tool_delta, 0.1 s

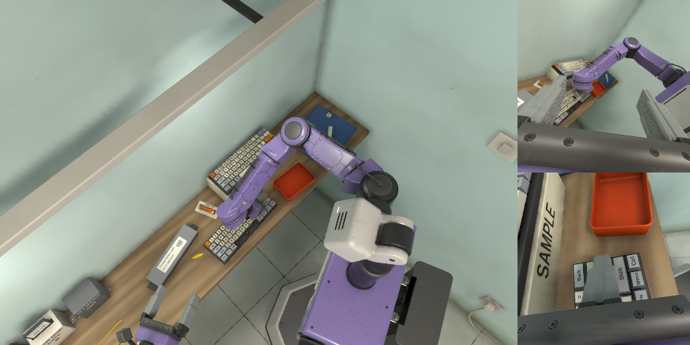R -21 1329 563, 48 67 57, 76 1 -65, 0. L -224 991 161, 34 14 93, 88 -40 -26, 94. Base. Camera 1376, -2 89 45, 100 3 0

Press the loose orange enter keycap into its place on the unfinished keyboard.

R492498515499499499501 L502496503500500500500 B500500500
